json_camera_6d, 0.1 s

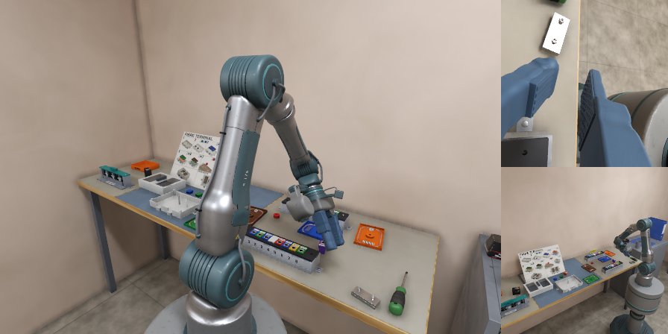R 232 224 785, 26 91 -33, -73 -4 -68, 26. Base. Camera 597, 0 -95 -32
{"arm": {"position": [0.232, 0.224, 0.785], "rotation": [0.630, -0.413, -0.657, -0.733, -0.038, -0.679], "gripper": 0.026}, "base": [0.000, 0.000, 0.000]}

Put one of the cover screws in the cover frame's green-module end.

{"arm": {"position": [0.285, 0.243, 0.747], "rotation": [0.525, -0.603, -0.601, -0.759, -0.012, -0.651], "gripper": 0.026}, "base": [0.000, 0.000, 0.000]}
